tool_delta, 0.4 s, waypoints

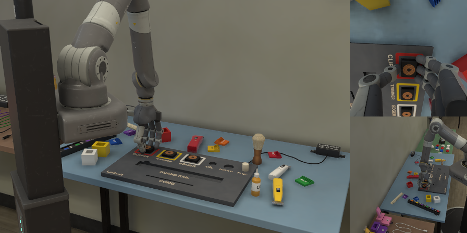R -113 692 1603, -1 100 1, 43 0 90, 37, tips 0 -30 176, 30 26 178, 0 30 178, -30 28 178. Base. Camera 732, 0 33 94, 100 0 0

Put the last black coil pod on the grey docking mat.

R500500500500500500507t500496500i500504500m500504500r500504500 B500500500
